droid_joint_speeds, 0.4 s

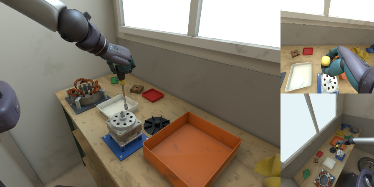R joints 78 24 50 116 38 15 -34, 504 -161 1133, 21 40 -89, 90 -44 1, 26, tips 13 24 126, 22 65 124, 4 65 125, -10 40 66, -22 39 59. Torso joints 797. Base. Camera 221 -652 1360, 51 69 -51, 78 -62 -5

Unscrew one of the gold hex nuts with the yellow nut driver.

[0.03, 0.04, 0.01, -0.02, 0.04, 0.04, -0.05, 0.88, 0.000, 0.000, 0.000, 0.000, 0.000, 0.000, 0.000, 0.000, 0.000, 0.000, 0.000, 0.000, 0.000, 0.000, 0.000, 0.000, 0.000, 0.000, 0.000]
